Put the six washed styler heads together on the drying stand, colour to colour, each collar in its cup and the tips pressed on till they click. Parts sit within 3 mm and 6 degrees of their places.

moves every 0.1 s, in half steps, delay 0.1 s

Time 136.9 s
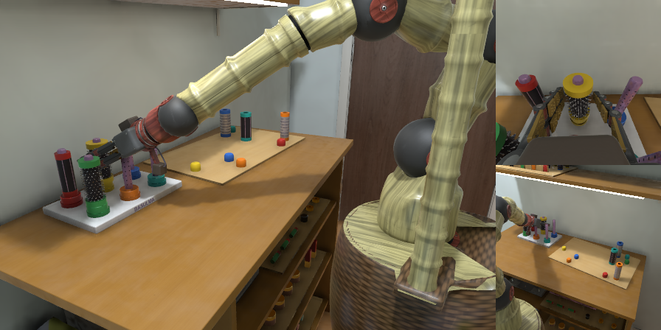C521 R410573455420547538543499590064e558492428

R503496501
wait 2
R510484498
R519468494500498500500
R530448489
R538438486501500502495
R542430487
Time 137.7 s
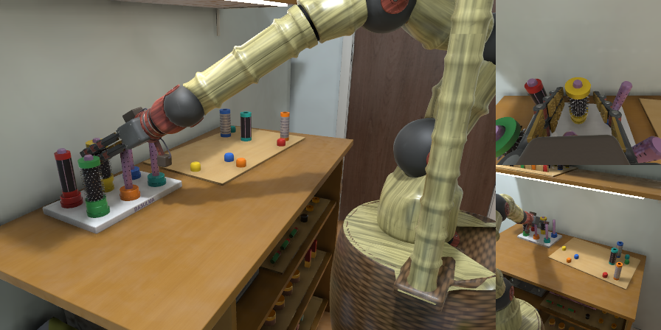C521 R414566454420547537542499591064e563489428

R546426491501502502500
R548416501502504504500
R554414514502508506500
R555422533502514506500
R555438553502520504500
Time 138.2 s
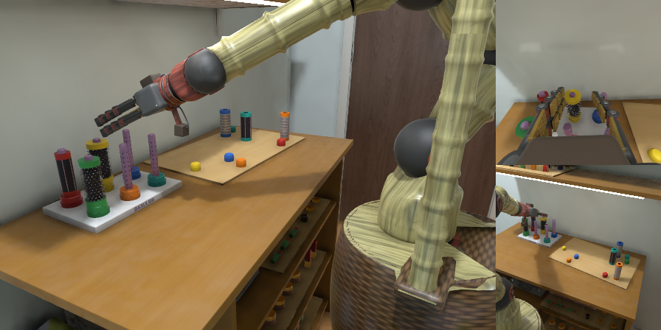C521 R426546454419543541545499589059e578480428

R553454575502526504500
R557468593501530502500
R561478603500532500500
R561484604499532498500
R561492604498534496500
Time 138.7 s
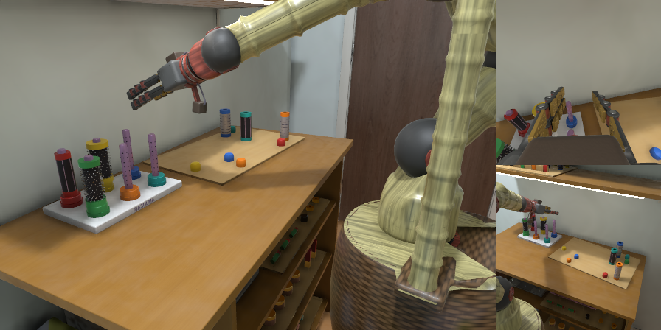C521 R441537478432542560566500575059e587476428

R559496605498534496500
R558500606499534498500
R557506609499534498500
R555510609500534500500
R552516608503534501500
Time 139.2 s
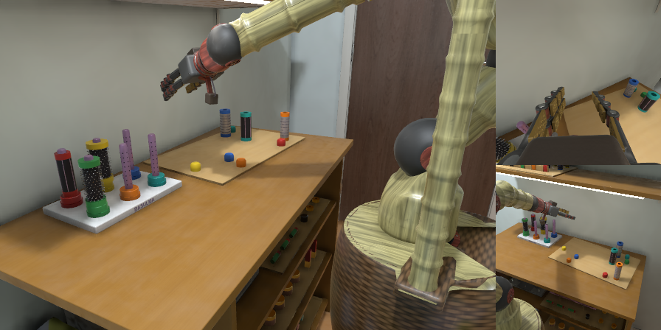C521 R454538502450544574583500556059e586475429

R549522607505536502500
R547526606505536502500
R544530605505534502500
R543532608503530501500
R543530608500528500500
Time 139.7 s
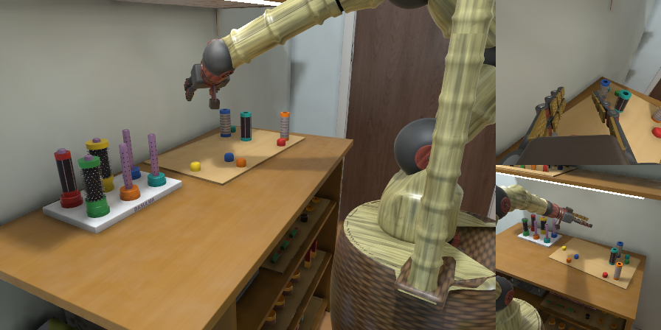C521 R465545528473541587595500530059e577479434

R543528608498528501500
R541528607496526500500
R539528607494524500500
R534526607494520500500
R528528603496518500500
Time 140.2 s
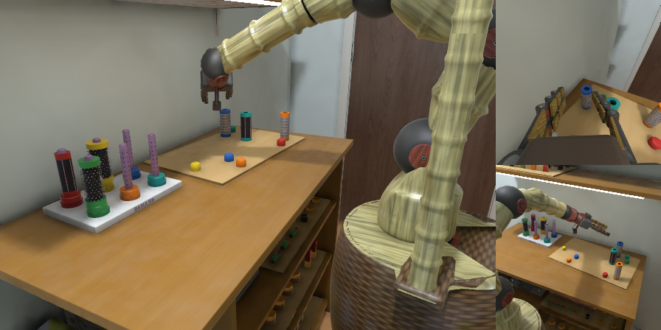C521 R474552556492545589600501508059e565482444

R520524589497514499500
R513522573497510499500
R508514551500506500500
R506508530
R505502513501502502500
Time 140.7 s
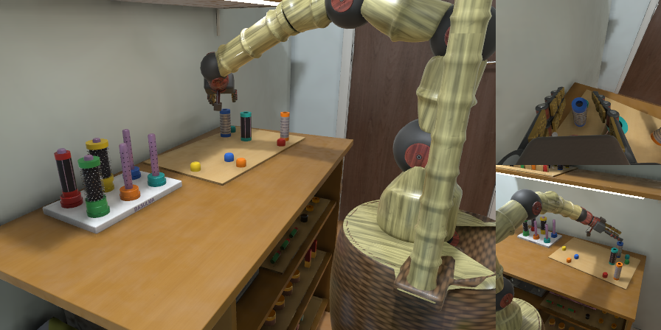C521 R477558575501547588600500499059e555487455

hold
R503498501500500500500
hold
R500500500
R500508500
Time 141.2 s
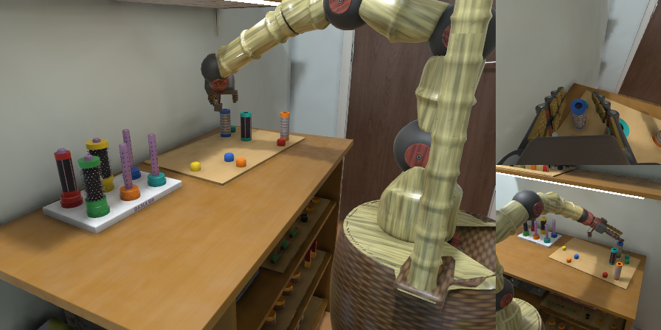C521 R478559576502547588600500498059e555488456

R501522502
R502544506
R503560507
R503570507
R501564508
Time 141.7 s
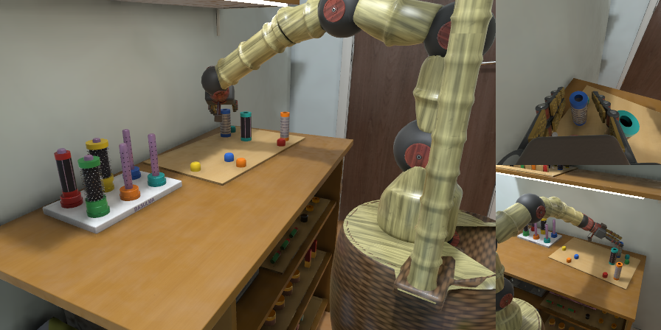C521 R478569577502547588600500498059e552491458

R502552506
R503536503500500500467
R503520503
R503510501
hold
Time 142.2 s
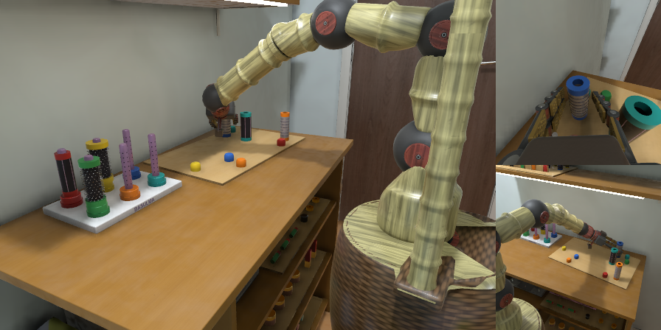C521 R478580578502547588600500498059e549497461

hold
hold
hold
hold
hold
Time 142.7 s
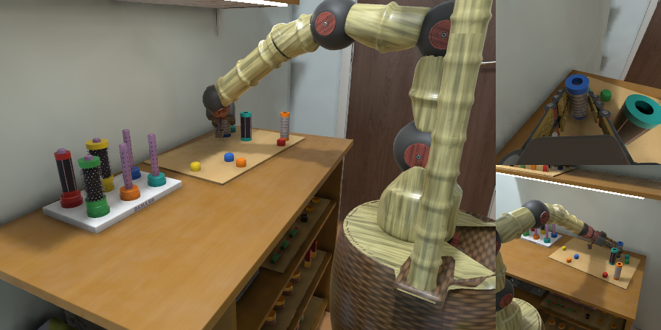C521 R478581578502547588600500498039e549498461

hold
hold
R501492491500498500500
R499486483
R498478475500496500500
